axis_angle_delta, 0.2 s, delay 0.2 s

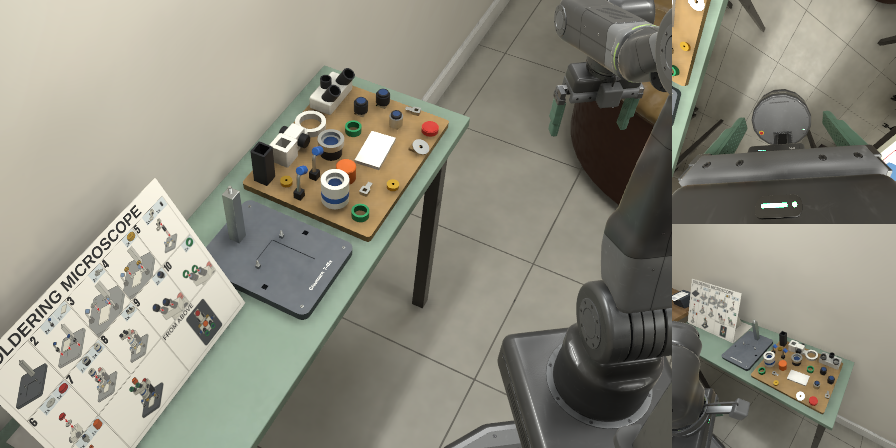R 431 -60 281, 0 0 -100, 0 -100 0, 110. Base. Camera -520 487 1236, 64 -8 -77, -13 -99 -1

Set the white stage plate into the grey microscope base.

position: 0.4 -0.1 -0.1; rotation: 0.20 0.98 -0.04 0.2
base: 8.7 -0.8 0.1
